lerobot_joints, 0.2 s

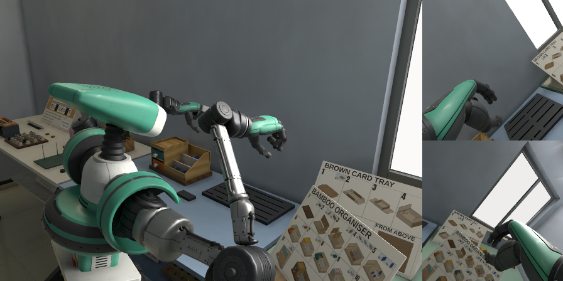R joints 79 73 -9 135 74 -98 46, 399 -269 1255, 50 0 -87, 87 1 50, 18, tips 15 30 124, 24 63 125, 7 63 125, -10 41 66, -21 39 59. L joints 80 83 -41 133 59 -70 52, 498 270 1156, 49 0 -87, -87 0 -49, 30, tips 15 -24 125, 23 -70 125, 7 -70 126, -10 -41 66, -21 -39 60. Torso joints 218. Base. Camera -221 -977 1605, 49 80 -33, 86 -52 1
{"right_j1.pos": 79.1, "right_j2.pos": 72.9, "right_j3.pos": -9.3, "right_j4.pos": 135.5, "right_j5.pos": 73.8, "right_j6.pos": -97.8, "right_j7.pos": 45.9, "right_grip.pos": 19, "right_thumb_x.pos": 15.0, "right_thumb_y.pos": 30.2, "right_thumb_z.pos": 124.3, "right_index_x.pos": 23.5, "right_index_y.pos": 63.5, "right_index_z.pos": 125.0, "right_middle_x.pos": 6.7, "right_middle_y.pos": 63.3, "right_middle_z.pos": 125.4, "right_ring_x.pos": -9.8, "right_ring_y.pos": 40.5, "right_ring_z.pos": 65.7, "right_little_x.pos": -21.4, "right_little_y.pos": 38.7, "right_little_z.pos": 59.3, "left_j1.pos": 79.7, "left_j2.pos": 83.4, "left_j3.pos": -40.6, "left_j4.pos": 133.5, "left_j5.pos": 58.9, "left_j6.pos": -69.7, "left_j7.pos": 51.8, "left_grip.pos": 32, "left_thumb_x.pos": 14.7, "left_thumb_y.pos": -24.4, "left_thumb_z.pos": 124.9, "left_index_x.pos": 23.3, "left_index_y.pos": -69.7, "left_index_z.pos": 125.1, "left_middle_x.pos": 6.7, "left_middle_y.pos": -69.8, "left_middle_z.pos": 125.7, "left_ring_x.pos": -9.5, "left_ring_y.pos": -40.5, "left_ring_z.pos": 65.5, "left_little_x.pos": -21.5, "left_little_y.pos": -38.8, "left_little_z.pos": 59.7, "t1.pos": 217.9, "forward.pos": 0.0, "left.pos": 0.0, "turn_left.pos": 0.0}

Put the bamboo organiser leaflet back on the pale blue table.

{"right_j1.pos": 79.9, "right_j2.pos": 72.4, "right_j3.pos": -10.0, "right_j4.pos": 135.5, "right_j5.pos": 73.6, "right_j6.pos": -98.3, "right_j7.pos": 46.1, "right_grip.pos": 19, "right_thumb_x.pos": 15.3, "right_thumb_y.pos": 30.9, "right_thumb_z.pos": 124.4, "right_index_x.pos": 23.6, "right_index_y.pos": 63.5, "right_index_z.pos": 125.0, "right_middle_x.pos": 6.7, "right_middle_y.pos": 62.7, "right_middle_z.pos": 125.4, "right_ring_x.pos": -9.8, "right_ring_y.pos": 40.6, "right_ring_z.pos": 65.5, "right_little_x.pos": -21.2, "right_little_y.pos": 38.6, "right_little_z.pos": 59.3, "left_j1.pos": 79.5, "left_j2.pos": 83.8, "left_j3.pos": -40.6, "left_j4.pos": 133.5, "left_j5.pos": 59.1, "left_j6.pos": -69.2, "left_j7.pos": 51.7, "left_grip.pos": 32, "left_thumb_x.pos": 14.8, "left_thumb_y.pos": -24.5, "left_thumb_z.pos": 124.9, "left_index_x.pos": 23.3, "left_index_y.pos": -69.7, "left_index_z.pos": 125.1, "left_middle_x.pos": 6.7, "left_middle_y.pos": -70.3, "left_middle_z.pos": 125.6, "left_ring_x.pos": -9.6, "left_ring_y.pos": -40.5, "left_ring_z.pos": 65.2, "left_little_x.pos": -21.2, "left_little_y.pos": -38.8, "left_little_z.pos": 59.2, "t1.pos": 217.9, "forward.pos": 9.5, "left.pos": -52.6, "turn_left.pos": -0.1}
